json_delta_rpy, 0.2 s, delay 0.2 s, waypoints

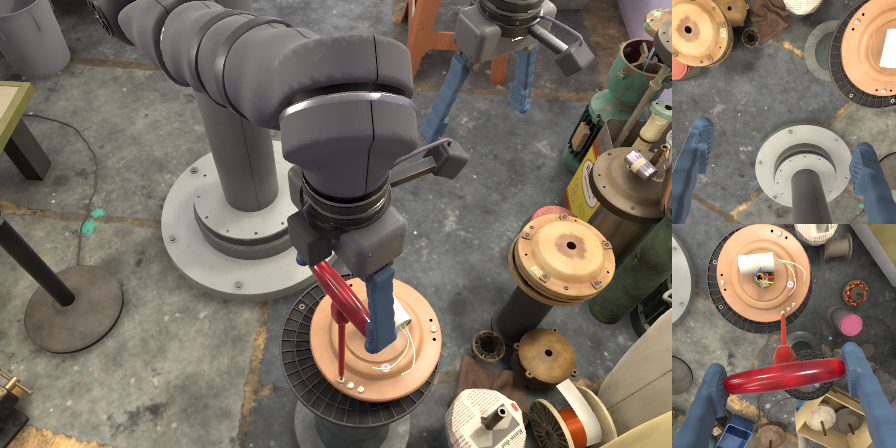R 654 -230 830, 1 0 -100, 100 -7 1, 103. L 562 73 807, 0 0 -100, -23 -97 0, 124. Camera 833 -390 1316, -42 35 -83, 64 77 0

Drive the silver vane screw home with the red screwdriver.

{"right": {"position": {"x": 2.2, "y": 0.6, "z": -2.0}, "rotation": {"roll": 0.6, "pitch": 0.4, "yaw": -58.1}, "grip": 0.75}, "left": {"position": {"x": 0.2, "y": 0.0, "z": -0.2}}}
